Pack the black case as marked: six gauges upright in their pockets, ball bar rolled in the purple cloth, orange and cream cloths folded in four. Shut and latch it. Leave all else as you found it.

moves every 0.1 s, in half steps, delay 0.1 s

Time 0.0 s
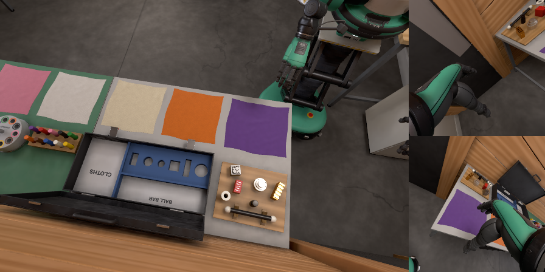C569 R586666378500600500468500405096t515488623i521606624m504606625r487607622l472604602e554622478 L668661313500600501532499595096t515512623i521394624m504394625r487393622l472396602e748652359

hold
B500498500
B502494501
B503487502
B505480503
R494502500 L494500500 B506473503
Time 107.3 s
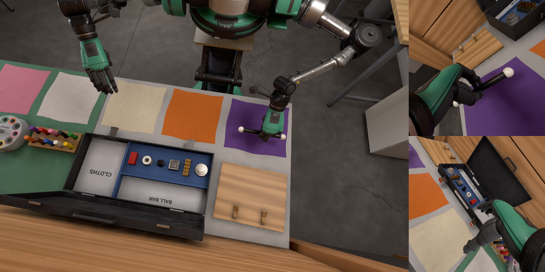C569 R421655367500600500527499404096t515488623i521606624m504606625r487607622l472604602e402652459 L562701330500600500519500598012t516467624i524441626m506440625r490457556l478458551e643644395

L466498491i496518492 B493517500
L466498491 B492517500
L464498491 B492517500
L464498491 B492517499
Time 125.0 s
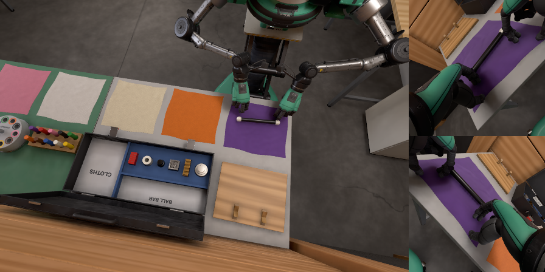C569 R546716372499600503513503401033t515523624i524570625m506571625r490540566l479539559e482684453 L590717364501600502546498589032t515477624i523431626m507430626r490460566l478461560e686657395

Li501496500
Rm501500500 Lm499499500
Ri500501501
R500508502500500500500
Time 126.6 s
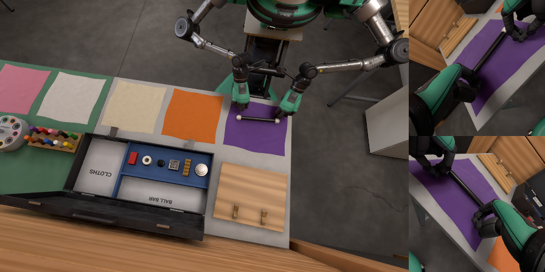C569 R546717372500600501513501401000t517550619i523557624m506552622r490541558l479540553e482684454 L590718363501600502546498589000t516451619i523443623m505447622r490460563l479461556e686657395

Ri501510502 Li501490502m501489503r500500502l500500502
Ri501510501m500506501r500500504 Lt500509501i501489502r500500502l500500502
Ri501508501r500500502l500500502 Lt500504500i501492501m500497500r500500502
Rr500500502 Lt500504500
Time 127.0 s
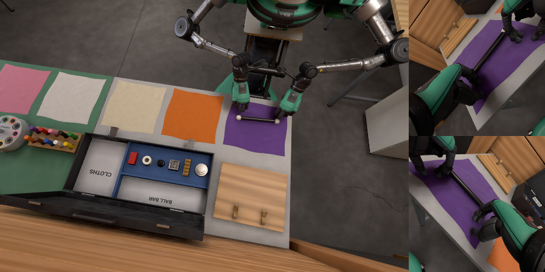C569 R546716372500600501513501401018t515531624i524565625m507564625r490540564l478539557e482684454 L590717364501600501546498589018t515469624i523436625m506436625r490460565l479461559e686657395

Rl500500502 Li501494501l500500501
Rt499498500l501500501 Li501495502
Ri500503501l501500501 Lm500500501
hold
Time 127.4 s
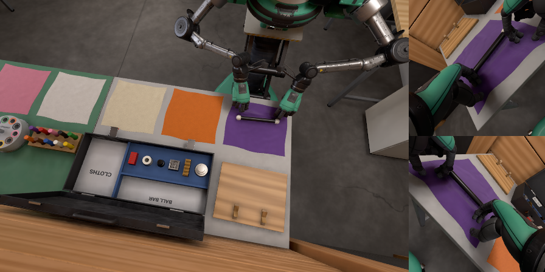C569 R546716372500600501513501401021t515529624i524566625m507564625r490540566l479539559e482684454 L590717364500600501546499589021t515471624i524435625m506435625r490460566l479461560e686657395

Ri500502501 Lt500499500
hold
Rt500501500i500501501
Lm500500499
Ri500501501 Li500496501
hold
Ri500501500
Ri500498500 Li500498500
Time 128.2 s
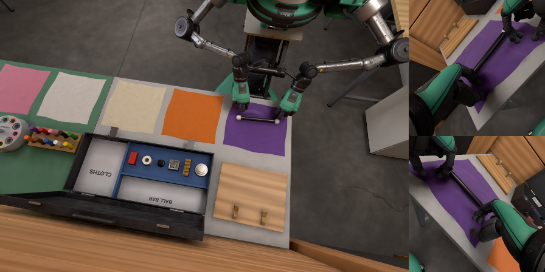C569 R546716372500600501513501401020t515530624i524565626m506564625r490540566l479539559e482684454 L590717364500600501546499589020t515471624i524435626m506436625r490460566l479461560e686657395

Rt500504500i500493499m500496500 Lt500496500i500505500m500504501
R498504498 L500506498
Rt500505500i500494499m500496500 L500504498t500496500i500505500m500504500
R500504498t500504500i500495500m500496500 L500506498t500496500i500506500m500506500
R500506498t500504500m500496500 Li500505500
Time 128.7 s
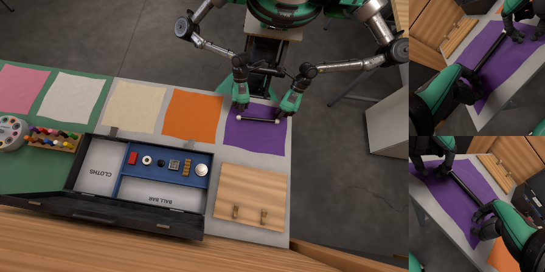C569 R545716371500600501513501401009t515534624i524558625m506560625r490540566l479539559e482684453 L589717363500600501546499589011t515466624i524440626m506440625r490460566l479461560e685657395

Rt500504500i500496500m500495500 L502506498t500496500i500506500m500505500
R498506498t500505500i500495500m500495500 Lt500496500i500506500m500505500
Rt500505500m500495500 L502506498t500496500i500505500m500505500
R500508496t500505500i500495500m500495500 L500506498t500496500i500506499m500505500
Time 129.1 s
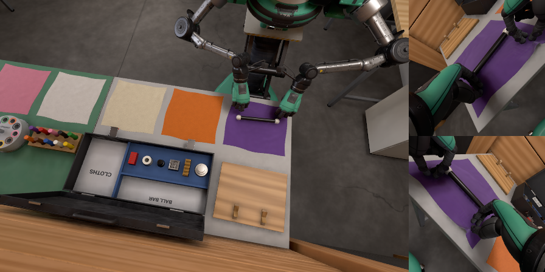C569 R545716371500600501513501401000t515539625i524552625m507554625r490540566l479539559e482684453 L589717363500600501546499589000t515462624i524448626m506447626r490460566l479461560e685657395

Rt500506500i500495499m500495500 Lt500496500m500505500
R500508498t500506500m500495500 Lt500495500m500504500
R498508498t500507499 Lt500494500
R498508498t502516494i497493497m499493496r500500499l500500499 L500506498t500493499
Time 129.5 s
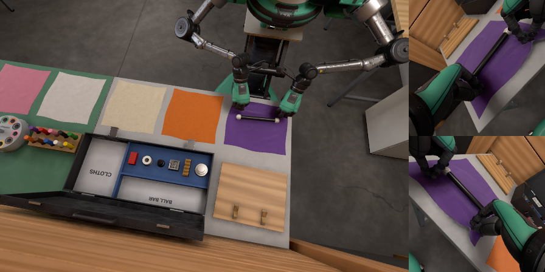C569 R546716371500600501513501401000t515541626i525549625m507549626r490540566l479539559e482685453 L589717363501600501546498589000t515460625i524451625m506452626r490460566l479461560e685657395

Rt503531487i494486494m498486492r500500497l500500497 Lt501491497i498505498m500504498
R500506500t505539480i493482491m497482489 Lt502478490i496511495m499510494r500500497l500500498
R500506500r500500497l501500497 L502506498t504466482i494516492m498516490l501500497
Rr500500497 Lt505464480i493517491m498517489r500500497
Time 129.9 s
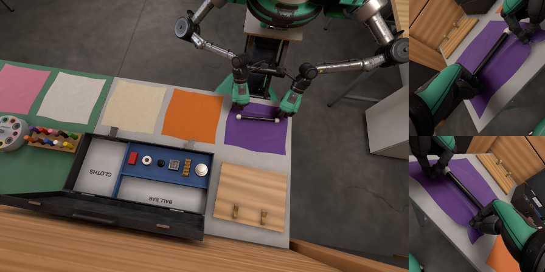C569 R545717371500600501513501401000t516549624i526546624m506546625r490540563l479539557e482685453 L589717362501600502546498589000t515457625i524452625m506453625r490460565l478461559e685657395

Rl501501498 Lr500500497l501499497
Rt504532482r500500497l500500498 Lt504468482r500500497
Rl500500498 L500502500i493516492r500500497l500500498
Rr500501497l500500498 Lr500500497l500500498
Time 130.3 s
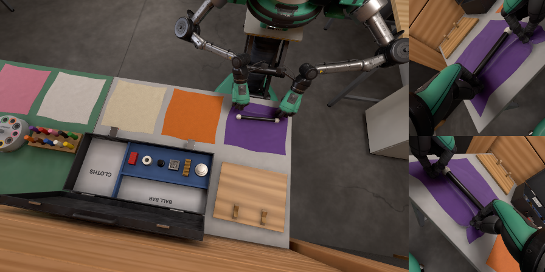C569 R545717371500600501513501401000t516549624i525547625m506546625r491540560l479540554e482685453 L590717362501600502546498589000t515454624i525453625m506454625r490460561l479460555e685657395

Rl500501498 Ll500500498
R500500498 L500496498r500499497l500499498
R500496498r499501499l500501499 L500490498l500499498
R500490496r499501499l500501499 L500484496
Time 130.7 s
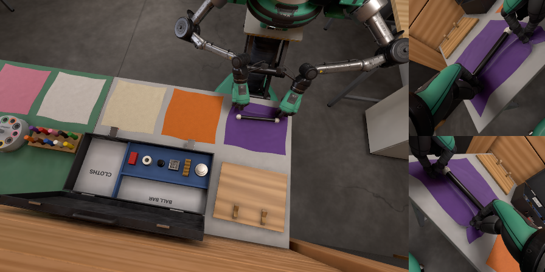C569 R545716370500600501513501401000t516549624i525547625m506546625r491541557l479541552e482685453 L590717362501600502546498589000t515454623i524453625m506454625r491459558l479460553e685656395

R500484496 L498482496m498515490r499499499l500499499
R500482498r500501499 L498480496l500499499
R500484498 L498482498t500503501i499498501m501495501r499498500l500499500
R500490498r500501499 Li499497501r500500504l501501503
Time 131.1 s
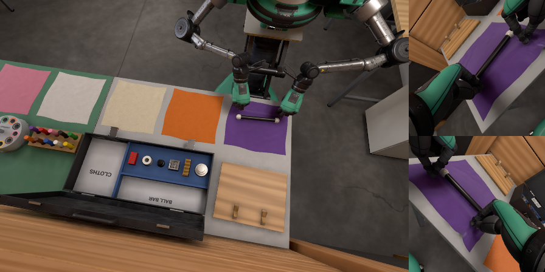C569 R545714370500600501513501401000t516549624i525547625m506546625r490542556l478542551e482684451 L589714361501600502546498589000t515454623i524452625m506454625r490458556l478458551e685655395

Lr500501506l501502505
Rt499494501i499503501m500504500r500499503l501499503 Lt500492497i499504498m500502498r500501503l501501503
Rr500498506l501498505 Lt500491497i499505498r500499497l500499498
Rr500498507l501498506 Lt500494497i499504498m499501499r500499497l500499498
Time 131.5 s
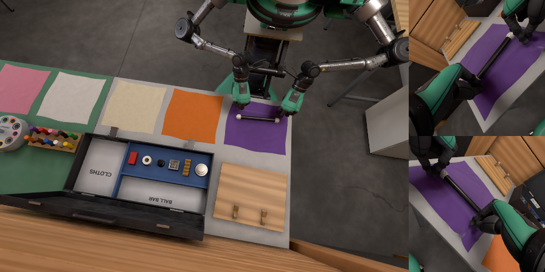C569 R545713370500600501513501401000t516548624i525550626m506547625r490542558l479541552e482684451 L589713361501600502546498589000t516456624i524449626m506451625r490459561l479460555e685655395

Rt500498499i499499499m500502500r500499505 Lt500498499i499502499m499499500r500499497l500499498
Rt500500499i500498499m500501500r500500501l500500501 Lt500500499i499502499r500500499
Rt500498500i500499500m500502501 Lt500499499r500500501l501501501
Rt501499500m499502501 L500500500r500501502
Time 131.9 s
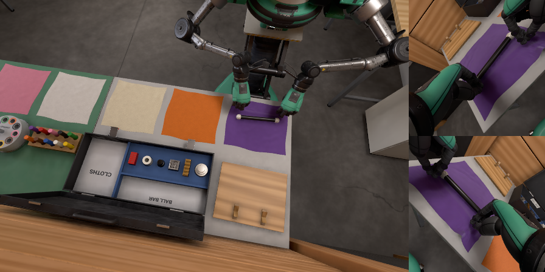C569 R545713370500600501513501401000t515548623i525551626m505548624r490541563l479539557e482684451 L589713361501600502546498589000t516456623i524449626m505451624r490458558l478458552e685655395

Rt501498499r500500499l500500499
Ri500499500 Lr500500501l500500501
L500500500l500500501
Rr500501499
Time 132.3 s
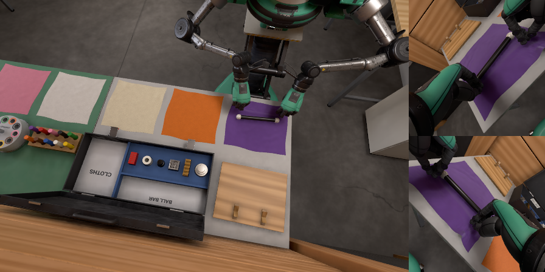C569 R545713370500600501513501401000t516546622i525550626m505548624r490541562l478539556e482684451 L589713361501600502546498589000t516456623i524449625m505451624r490459560l479460554e685655394

Rt500499500l501501499 Li500501500 B495500500
L500500500 B482499501
R500498502t500499500i500501500m499503502r500500499 Lm499499501 B465497502
B451496502
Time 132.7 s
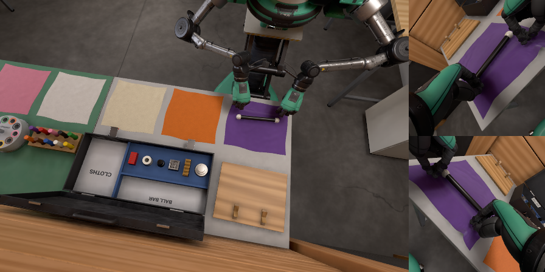C569 R546714374500600502513502401000t515546621i525550626m504548624r490541561l479540555e483684457 L590714366501600503545497589000t516456623i525448626m505450624r490458560l478460555e686655401

Rt500499500 B445496502
Ri501502501 B448496502
Rt501499500 B459497502
B477498501
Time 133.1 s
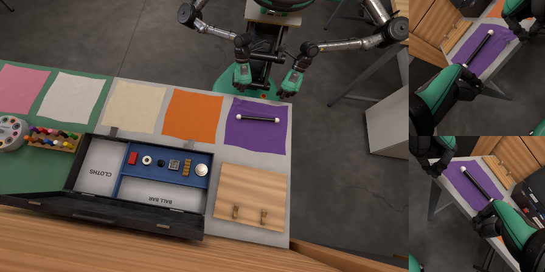C569 R549712397500600501514501401000t515545621i525550626m504549625r490541561l479540555e485684477 L593712389501600501545499589000t516456623i525448626m504450625r490458560l478460555e689655422

Li499502499
Lm501500500
hold
hold
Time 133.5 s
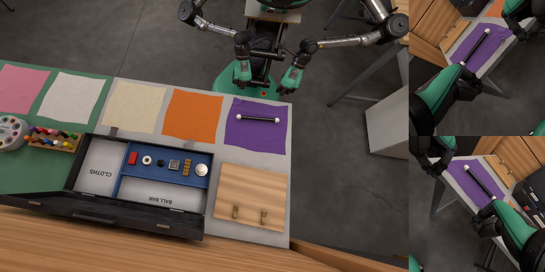C569 R549713397500600502514502401000t515545621i525550626m504550626r490541561l479540555e485684478 L593713389501600502545498589000t516456623i525449626m505450625r490458560l478460555e689655424

Rm501500500
hold
Rt501500500
Lt500499499
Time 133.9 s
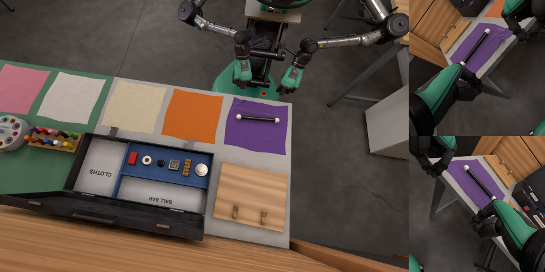C569 R549713398500600501514501401000t515544621i526550626m504550626r490541561l479540555e485684479 L593713390501600502545498589000t516456623i525449626m505450625r490458560l478460555e689655424

hold
hold
Rm500499499 Li500501500
Rt501501500 Lt500505501i502493502m499496501r500501501
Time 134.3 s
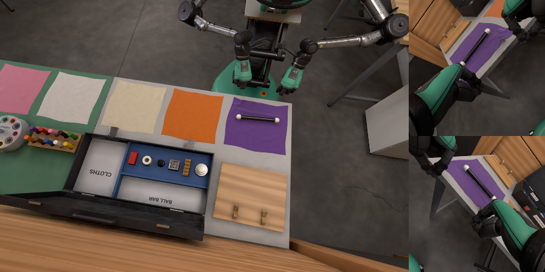C569 R549713398500600501514501401000t515544621i526550626m504550626r490541561l479540555e485684479 L593713390501600502545498589000t516456623i525449626m505451625r490458560l478460555e689655424

Lt499522504i504477504m500481505r500505511l502503504
Lt499535504i501459501m500461505r499495541l502503526
Ri499500500 Lt500543500i496457497m499453501r497456559l498482548
Lt500537496i494470495m498467498r498436546l492446545
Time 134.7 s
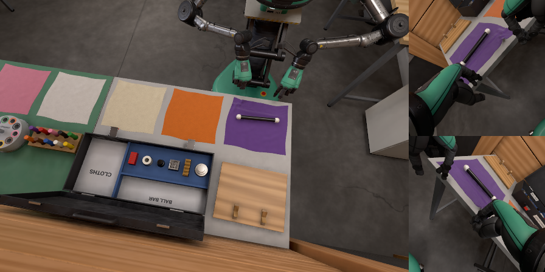C569 R549713398500600501514501401000t515545622i525551626m504550625r490541561l479540555e485684479 L593713390501600502545498589063t515490627i526411629m505413630r489452605l480462584e689655424

Lm499485497l491436520
Li498493498m500491497l496460500
Lr500488498l500483494
Rt501502499i501502500 Lr500492498l500493496
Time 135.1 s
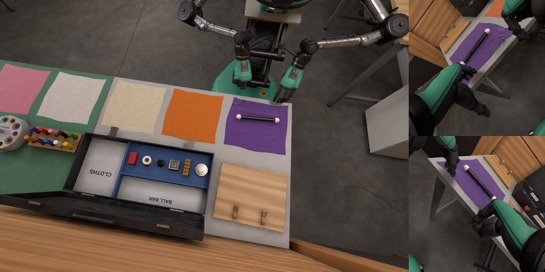C569 R549713398500600501514501401000t515545622i525551626m504550625r490541561l479540555e485684479 L593713390501600502545498589096t515513623i522395624m504394626r488399623l472401605e689655424

Rt501498500i503510502m501501500r500500501 Lt500499500i499499500m500500499
Rt500477505i504525504m500515504r500496512l502497504 Lt500499500
Rt499460504i501545501m500537504r498507542l502496525
Rt500451500i498542498m499548501r496541558l498517548
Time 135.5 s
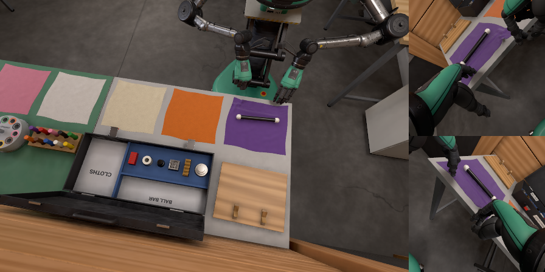C569 R549713398500600501514501401032t515524626i528575630m505567629r491537579l481536563e485684479 L593713390501600502545498589096t515512623i521394624m504394625r488393621l472399604e689655424

Rt500463497m499534498r496563544l491553545
Ri496515496l490563521
Rt500492498i497509497m500509497r501525501l495545498
Rm500506498r501511498l500516495
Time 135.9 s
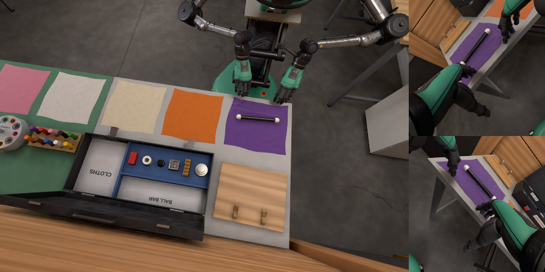C569 R549713398500600501514501401096t515488623i523604625m504602627r487599623l471597606e485684479 L593713390501600502545498589096t515512623i521394624m504394625r488393621l472399604e689655424

Ri499502499r501508499l501508496
Rt500501500i499502499
Rt500501500
hold
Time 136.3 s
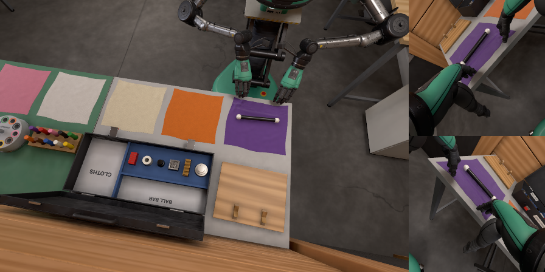C569 R549713398500600501514501401096t515488623i521602625m504606626r488607622l472604602e485684479 L593713390501600502545498589096t515512623i521394624m504394625r488393621l472398604e689655424

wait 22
Ri500503499
R500500500496500500500t500502501i500501500m500498500r500497500l500498501 L502500500498500502500t500498501i500502501m500502500r500502500l500499500
R498504502486502498500 L504504500486500506500
R496508502474502497500t500504502i500498501m500497500l500498501 L508508500476498511500t500496501i500504501m500504500r500504500l500502501
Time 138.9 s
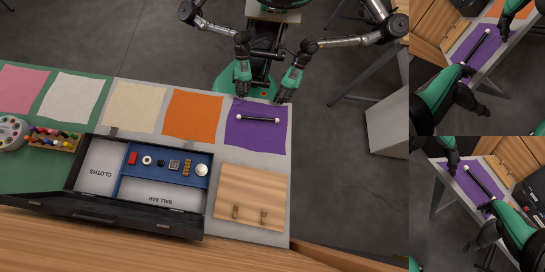C569 R549713397500600498513498401096t515489623i521604625m504605626r488604622l472601604e485684480 L593713389499600498545502589096t515511623i521395625m504395625r488395621l472397603e690655425

R494510504468502495500t500506502i500499501m500501500r500498500 L510512504470498513500t500497501
R494510504466502495500t500513502i500496501m500499500r500495500l499499500 L510512502470498513500t500496500i500502500m500503500r500503500l500500501
R494512504466502495500t500503500i500497500m500496500r500496500 L510512500470500513500t500497500i500500499m500503500r500503500l500501500
R496512502466502497500t500501499i500496500r500496500l500499501 L510512500470500515500t500496500m500505500r500505500l500502501
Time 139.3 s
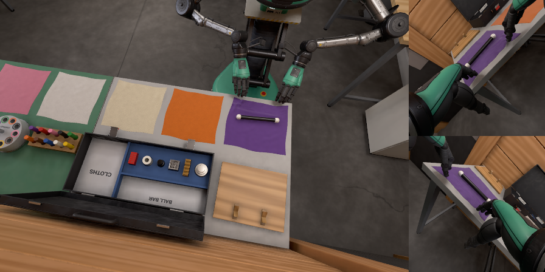C569 R548715397503597475512475404086t515499626i521599626m504603626r488600622l473597606e482683491 L595716389490597478542524587089t515506624i520404627m504399625r488399621l472399604e694659431

R496512502466502497500m500496500r500497500 L510512500470498515500t500497500l500503502
R496512502466504495500t500502500i500496500m500496500r500496500l500499500 L510512500468498515500t500496500i501499498m500505500r500505500l500503501
R496514504466504495500t500502500m500496500r500497500 L510514500468498513500t500495501i501494499m500501501r500502500l500502501
R496512502466502495500t500504500i500496500m500495500r500495500l500499501 L510514500468500513500t500485501i500501500m500504500r500503500l500502501e506518522
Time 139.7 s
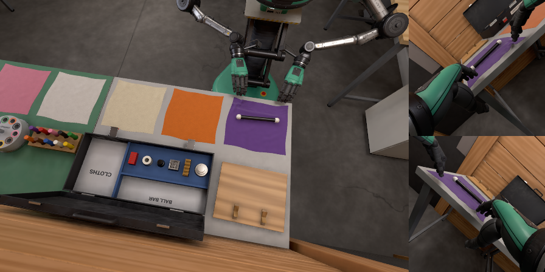C569 R547717396504588453509453412082t515499625i521595626m504597625r488596622l473595606e483685502 L597718388481589458538546580082t515501625i521403626m504405625r488405621l472404606e698663438

R496512502466502497500m500495500l500498501 L508514500470500513500t500497500i500501499m500504500r500503500
R496512500466502497500t500504500i500497500m500495500r500495500l500496502 L508512498470498515500t500499499i500507499m500504500r500505500l500503501
R496514500468504495500i500497500m500495500e551526557 L508514498470498515500i500504498m500504500l500504501
R494514496470502497500t500509500i500496500m500498500 L508512494472498513500t500498500i500496500m500502500l500502501
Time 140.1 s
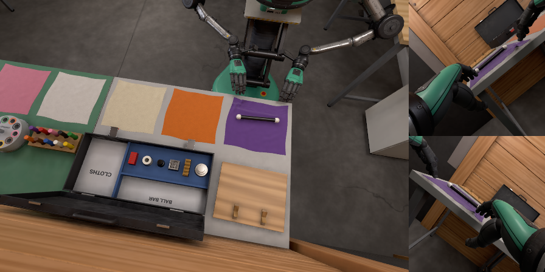C569 R546719396506575435506434425073t515503625i521591626m504591625r488590622l472592608e491689514 L598720387473576440531566569072t515496624i521408626m504409625r488409621l472408608e698667441

R494510482t500501500i500499500m500498500 L500508480482500508500t501484500i500502501m500506500l500501501
R493508466t500507500i500497500m500497500 L495506464t500497500i500502500m500501500
R493502454498500500500t500497500i500501500m500499500 L491504454t500489500i500509500m500503500
R493504454i500501500 L493504454t499509500i500502499m500498500
